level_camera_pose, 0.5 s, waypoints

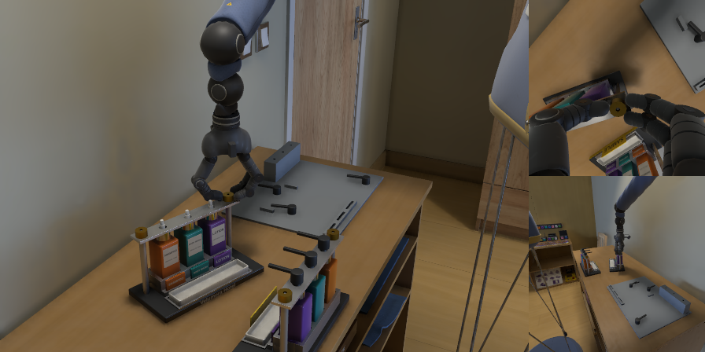R -80 674 1294, 0 100 0, 94 0 34, 22, tips 0 -23 159, 15 21 160, -15 22 160. Base. Camera 841, 0 43 90, 100 -1 0
R480669573500600500594500534022t500500500i500500500m500500500 B500500500

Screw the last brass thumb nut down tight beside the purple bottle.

R480669573500600500596500527016t500499500i500492500m500498499
